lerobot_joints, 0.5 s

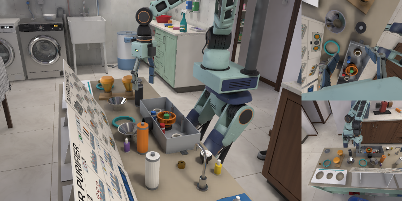R joints -68 37 -70 114 42 59 34, 446 102 970, 1 0 -100, -83 -56 -1, 98. Torso joints 353. Base. Camera 754 1110 1361, -29 -86 -41, -95 31 2
{"j1.pos": -68.0, "j2.pos": 37.5, "j3.pos": -70.3, "j4.pos": 114.0, "j5.pos": 42.0, "j6.pos": 59.1, "j7.pos": 33.8, "grip.pos": 71, "t1.pos": 353.2, "forward.pos": 0.0, "left.pos": 0.0, "turn_left.pos": 0.0}

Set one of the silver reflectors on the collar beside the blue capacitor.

{"j1.pos": -44.7, "j2.pos": 46.5, "j3.pos": -61.7, "j4.pos": 96.4, "j5.pos": 44.5, "j6.pos": 64.9, "j7.pos": 21.7, "grip.pos": 75, "t1.pos": 351.8, "forward.pos": 0.0, "left.pos": 0.0, "turn_left.pos": 0.0}
